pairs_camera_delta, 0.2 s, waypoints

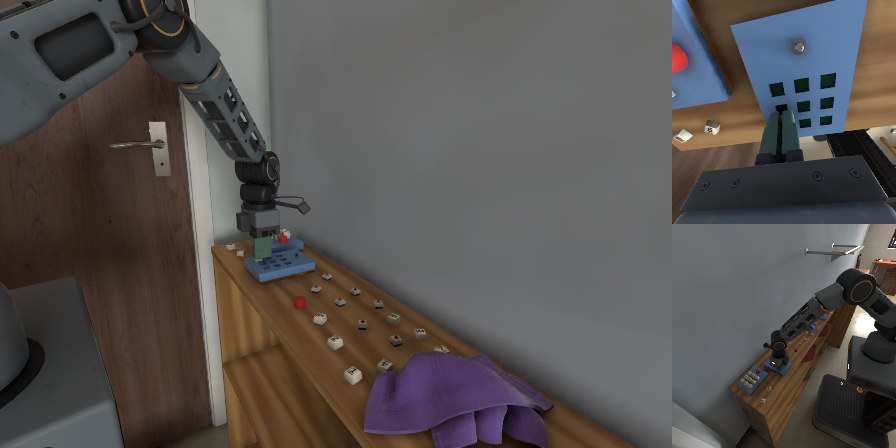R -167 62 757, -2 96 28, 55 25 -80, 3. Base. Camera 318, 2 -96 -28

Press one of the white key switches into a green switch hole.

position x=+0 y=+1 z=-1 grip=+10
